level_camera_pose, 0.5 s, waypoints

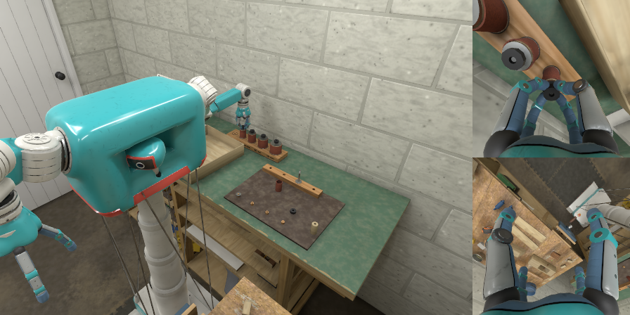R -369 447 301, -5 100 -7, 68 9 73, 126, tips 0 -73 123, 72 0 123, 0 72 123, -72 0 123. L 31 801 1442, 0 100 0, -64 0 -77, 17, tips 0 14 122, 14 0 122, 0 -17 122, -17 0 122. Base. Camera 901, -1 58 82, 100 1 0
R408612325495600493568509573126t500500500i500500500m500500500r500500500 L508700611500600500436500423017t500500500i500500500m500500500r500500500 B500500500

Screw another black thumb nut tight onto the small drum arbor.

R408612326 L508701611501600500402501519002t500477484i469500476m500533476r533500477
